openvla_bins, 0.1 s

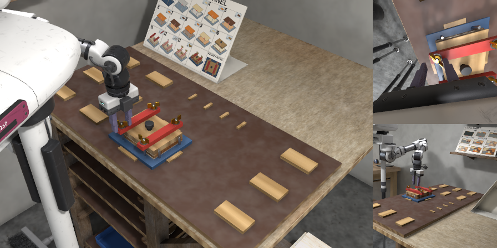R -195 2 1361, -1 78 62, 73 -42 54, 40. Base. Camera 1837, 0 -77 -63

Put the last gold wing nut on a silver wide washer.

126 120 133 129 127 127 78 128 128 128
